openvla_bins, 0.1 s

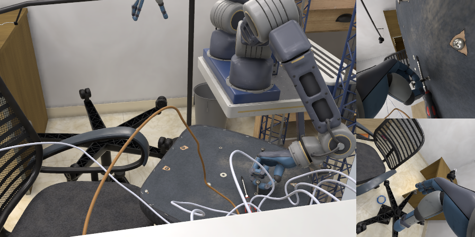R -91 -337 1220, 0 86 51, -98 9 -16, 81, tips 13 -10 103, 18 89 104, 3 90 105, -11 90 102. L 190 166 901, -56 83 -8, 68 40 -62, 0, tips 15 -30 91, 16 -44 92, 5 -36 57, -8 -35 50. Camera 1289, 1 -86 -51

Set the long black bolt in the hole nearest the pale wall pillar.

128 128 128 128 128 128 255 128 128 128 128 128 128 128 128 128 128 128 128 127 128 129 126 126 131 0 128 128 128 128 128 128 128 128 128 128 128 128
